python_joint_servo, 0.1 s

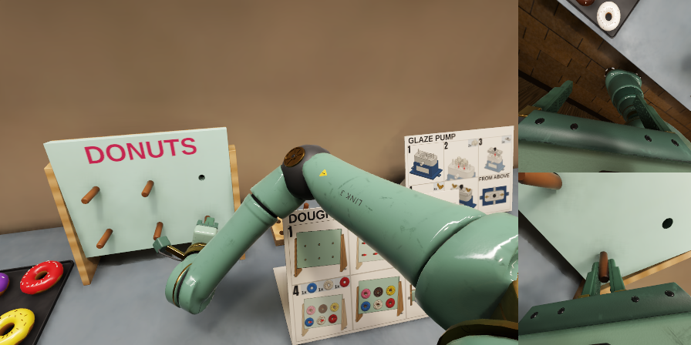R joints 86 15 -128 95 61 -125 -77, 560 -182 141, 82 -49 -30, 13 -35 93, 15. L joints 126 74 -108 131 142 -115 95, 338 310 320, 0 0 -100, 0 -100 0, 110. Torso joints 374. Base. Head -34 36. Camera 127 -48 626, 67 -45 -59, -56 -83 0
right.servo_j([1.508, 0.265, -2.227, 1.661, 1.057, -2.179, -1.340])
right.gripper.move(0.015)
left.servo_j([2.198, 1.285, -1.879, 2.287, 2.481, -2.001, 1.649])
left.gripper.move(0.110)
torso.move(0.374)
base.move(0.000, 0.000, 0.000)
head.move(-0.590, 0.626)

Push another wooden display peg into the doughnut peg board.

right.servo_j([1.495, 0.272, -2.216, 1.635, 1.029, -2.151, -1.372])
right.gripper.move(0.000)
left.servo_j([2.194, 1.284, -1.880, 2.287, 2.476, -1.997, 1.648])
torso.move(0.375)
